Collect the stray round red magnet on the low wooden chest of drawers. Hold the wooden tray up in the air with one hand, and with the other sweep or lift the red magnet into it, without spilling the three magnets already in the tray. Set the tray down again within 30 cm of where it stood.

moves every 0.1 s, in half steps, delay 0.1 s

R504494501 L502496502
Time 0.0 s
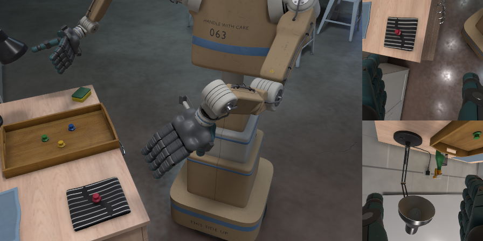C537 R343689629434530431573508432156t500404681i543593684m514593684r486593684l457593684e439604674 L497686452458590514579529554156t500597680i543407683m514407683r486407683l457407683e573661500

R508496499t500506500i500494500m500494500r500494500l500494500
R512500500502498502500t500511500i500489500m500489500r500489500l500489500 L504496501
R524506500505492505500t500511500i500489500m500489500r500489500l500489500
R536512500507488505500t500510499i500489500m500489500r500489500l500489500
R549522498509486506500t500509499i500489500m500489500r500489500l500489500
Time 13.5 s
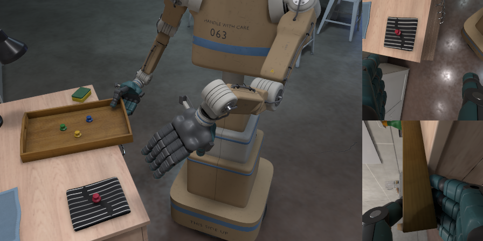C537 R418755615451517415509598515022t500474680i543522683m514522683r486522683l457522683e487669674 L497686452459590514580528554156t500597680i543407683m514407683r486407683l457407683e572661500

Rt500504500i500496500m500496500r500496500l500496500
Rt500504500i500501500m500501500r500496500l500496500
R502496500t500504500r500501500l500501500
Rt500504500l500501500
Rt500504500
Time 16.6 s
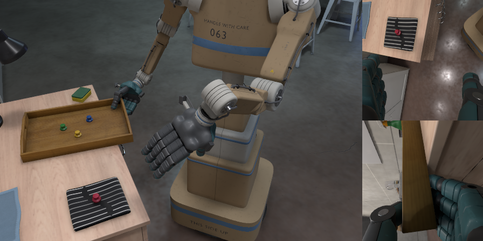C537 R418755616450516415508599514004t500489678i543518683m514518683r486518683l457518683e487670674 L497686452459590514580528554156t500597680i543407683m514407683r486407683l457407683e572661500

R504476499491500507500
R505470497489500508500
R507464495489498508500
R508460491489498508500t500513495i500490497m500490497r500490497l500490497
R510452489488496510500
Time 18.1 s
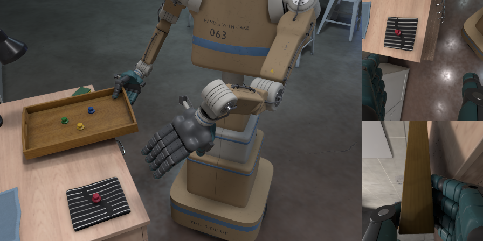C537 R422736611455511412506599509005t500491677i543521684m514521684r486521684l457521684e490657685 L497686452459590514580528554156t500597680i543407683m514407683r486407683l457407683e573661500

R503488496484500514500
R502490498481500515500
hold
Rt500510497m500486495r500486495
hold
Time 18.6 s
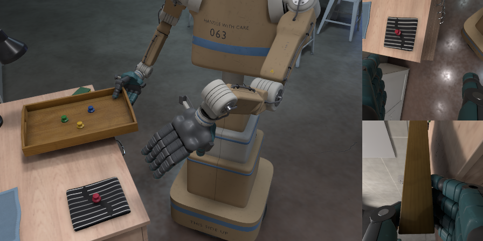C537 R422736611454507411504600506005t500490677i543521684m514521684r486521684l457521684e490659684 L497686452459590514580528554156t500597680i543407683m514407683r486407683l457407683e573661500

R500488498486500512500
R502488498486498514500 L504498503t500494500i500506500m500506500r500506500l500506500
R505488495484498514500 L508498503502496502500t500489500i500511500m500511500r500511500l500511500
R508486491 L515500507504490503500t500488500i500512500m500512500r500512500l500512500
R510484485486498510500 L525502508504486503500t500490500i500511500m500511500r500511500l500511500
R515482480486494512500 L535506512505480505500t500490499i500511500m500511500r500511500l500511500
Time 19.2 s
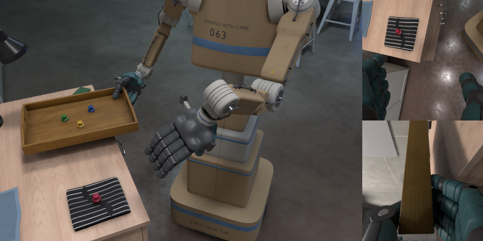C537 R423735610455504411502600504006t500490678i543521684m514521684r486521684l457521684e490660683 L498686452457589513577529557145t500588681i543417684m514417684r486417684l457417684e574663501

R520480475486492512500 L542508513509474508500t500490500i500511500m500511500r500511500l500511500
R525476470486492512500 L548510516511470508500t500490500i500511500m500511500r500511500l500511500
R528476466486492512500 L550510518511468508500t500490500i500511500m500511500r500511500l500511500
R531476460486490512500 L552512519511466508500t500490500i500511500m500511500r500511500l500511500
R531478458486488512500 L552512519513466508500t500490500i500511500m500511500r500511500l500511500
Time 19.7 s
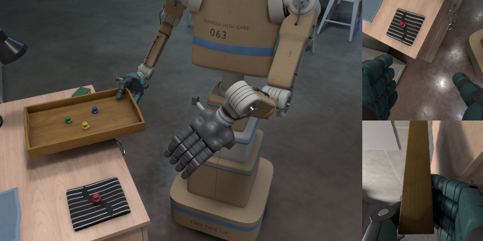C537 R429732603460502408501600502006t500489678i543521684m514521684r486521684l457521684e492660683 L509689456449586508558528576115t500574681i543433684m514433684r486433684l457433684e585675508

R531480456486488510500 L550512518515468508500t500490500i500504500m500504500r500504500l500504500
R534482455486488510500 L548512518515470508500t500490500i500504500m500504500r500504500l500504500
R536484453486488510500 L548512518515470510500t500500499i500501500m500501500r500501500l500501500
R536484451486488510500t500510497i500486495 L547512520515470510500t500494500i500505500m500505500r500505500l500505500
R536486451486488510500 L549512520515470510500t500498500i500503500m500503500r500503500l500503500
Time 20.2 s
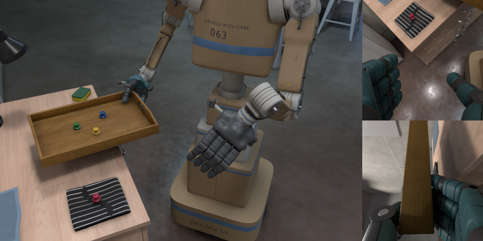C537 R438729591470501405500600501006t500489678i543521684m514521684r486521684l457521684e494661683 L522693460440580500528521594094t500563681i543443684m514443684r486443684l457443684e599685518

R536490451487488508500 L547512520514470512500t500496500
R536490451489486508500 L545512520516470513500t500496500
R536488451489486508500 L545512520518470513500t500493500i500503500m500503500r500503500l500503500
R538488451487486508500 L543514521518472513500t500499500i500501500m500501500r500501500l500501500
R538490451487488508500 L543514521518472513500t500497500i500502500m500502500r500502500l500502500
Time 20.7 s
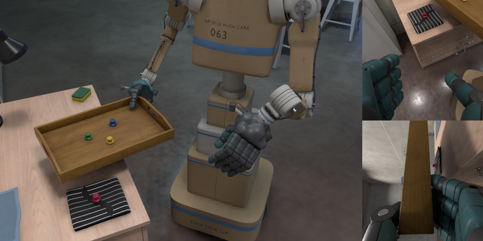C537 R447728577481501402499600501007t500489679i543521684m514521684r486521684l457521684e497665680 L535696466433573493497507600087t500558681i543446684m514446684r486446684l457446684e617691530

R538490451487488506500 L541514521518472515500t500500499i500499500m500499500r500499500l500499500
R539490450487486506500 L541514523518474515500
R537490449487486506500 L539514523518474515500
R537490449487486506500 L539514523518474517500t500501500
R539490450487488506500 L539514524519474517500
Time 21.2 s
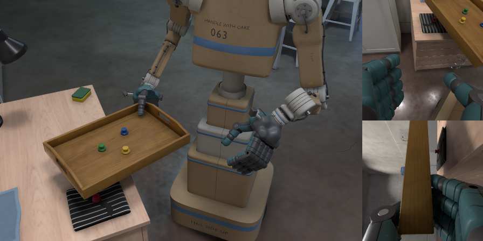C537 R458728563492501400498600501007t500489679i543521684m514521684r486521684l457521684e500670675 L546701471426566486471488595085t500557680i543446684m514446684r486446684l457446684e634693544

R541490450487488506500 L537514524519474517500
R538490451485486506500 L535514524519476517500
R539490450485486504500 L534516526521476518500
R539490450487486504500 L532516526521476518500
R539492450487486504500 L530516525521478520500
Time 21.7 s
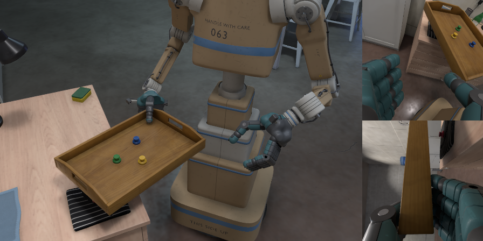C537 R468728550503501400497600501007t500489679i543521684m514521684r486521684l457521684e503676668 L555705478420556479453464581086t500558680i543446684m514446684r486446684l457446684e649690559

R539492450485486504500 L530516525521478520500
R539492450485486504500 L530518527521478520500
R538490451486486502500 L528516529521480520500
R538490451486486502500 L526516528523480520500
R539490450488488502500 L526518528523480520500
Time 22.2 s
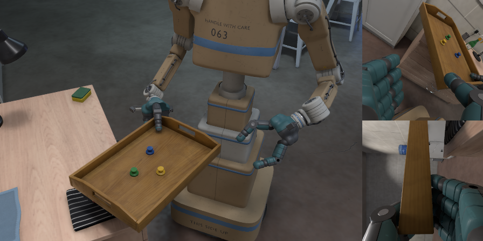C537 R478728536514502401497600501007t500489679i543521684m514521684r486521684l457521684e506683660 L563710484416546473448439560086t500558680i543446684m514446684r486446684l457446684e658685575

R539492450488488502500 L524518528523482522500
R539492450486486502500 L524516528523482522500
R538490451486486500500 L522516528523482522500
R536490455486488500500 L522516530523484522500
R531490460486490500500 L521518532523486522500
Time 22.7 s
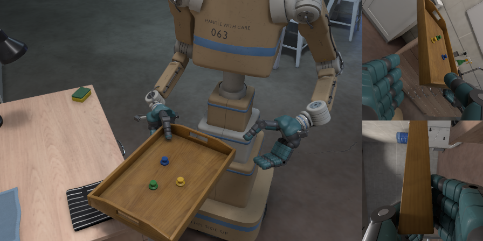C537 R488728522525503403496600502007t500489679i543521684m514521684r486521684l457521684e509689649 L570715491413535466454418534086t500558680i543446684m514446684r486446684l457446684e660680589

R526490468486490500500 L520518530523486522500
R520490475486492500500 L520518530522486524500
R515492482 L519516531522486524500
R512490488484496499500 L518516529523488522500
L514514525521490520500
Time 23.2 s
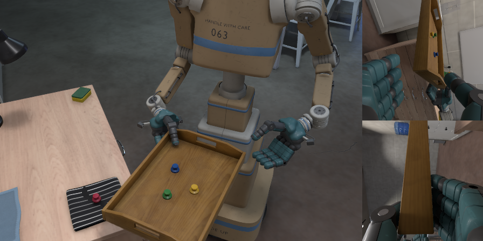C537 R494728514532503405495600502007t500489679i543521684m514521684r486521684l457521684e510692641 L575721499411523461471405509086t500558680i543446684m514446684r486446684l457446684e658677600

R504490499 L511510520516492515500
R502492498485500495500 L509508518511494510500
R502492500483500493500 L506504511507496507500
R504490501483498493500 L503500507
R504490501485498493500
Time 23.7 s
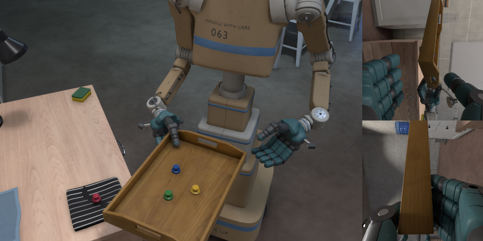C537 R495728513533502405497600501007t500489679i543521684m514521684r486521684l457521684e510692640 L579724504411517457484402493086t500558680i543446684m514446684r486446684l457446684e656676604

L500498502500500500500
R502492500484500497500
hold
hold
hold
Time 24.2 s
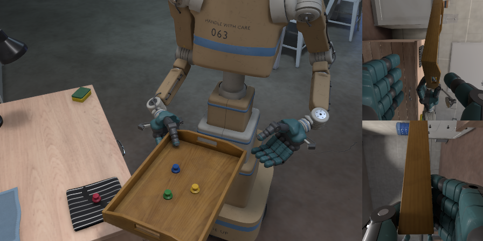C537 R495728513532500405499600500007t500489679i543521684m514521684r486521684l457521684e510692640 L579724504411517457485401493086t500558680i543446684m514446684r486446684l457446684e656676604

R506492501484498497500
R506490501 L499494504
hold
hold
hold
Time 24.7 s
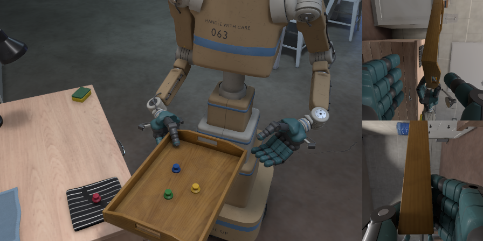C537 R495728513533500405500600500007t500489679i543521684m514521684r486521684l457521684e510692640 L579724504411517457485401493086t500558680i543446684m514446684r486446684l457446684e656676605

L494496499
L485494493500502500500
L470492487498502500500
L458490481496502499500
L447488475496504499500
